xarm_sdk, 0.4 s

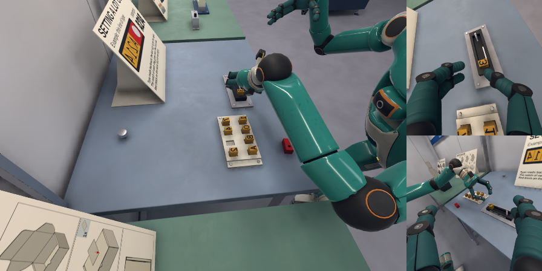R 454 -218 230, 41 88 -23, 85 -46 -23, 126, tips 0 -75 146, 12 74 147, -12 74 147. L 595 -15 85, 24 -67 -70, -95 -2 -31, 32, tips 0 25 145, 12 -24 146, -12 -25 147. Base. Camera 628 551 495, 10 -63 -77, -99 -16 0
right.set_servo_cartesian([454.0, -217.7, 230.0, -134.8, -70.7, 18.0])
right.set_gripper_position(850)
right.move_thumb(0.0, -74.9, 145.6)
right.move_index(11.5, 73.6, 146.7)
right.move_middle(-11.5, 73.6, 146.7)
left.set_servo_cartesian([595.5, -14.8, 84.9, -156.3, -40.3, -104.5])
left.set_gripper_position(218)
left.move_thumb(0.0, 25.2, 145.4)
left.move_index(11.5, -24.0, 146.3)
left.move_middle(-11.5, -24.7, 146.8)
base.move(0.0, 0.0, 0.0)

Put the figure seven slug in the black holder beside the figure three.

right.set_servo_cartesian([454.1, -217.4, 230.0, -134.8, -70.7, 18.0])
left.set_servo_cartesian([620.3, 72.5, 85.7, -158.1, -40.2, -102.7])
left.set_gripper_position(219)
left.move_thumb(0.0, 25.8, 145.4)
left.move_index(11.5, -23.6, 146.6)
left.move_middle(-11.5, -24.9, 147.4)
base.move(0.1, -0.2, 0.0)
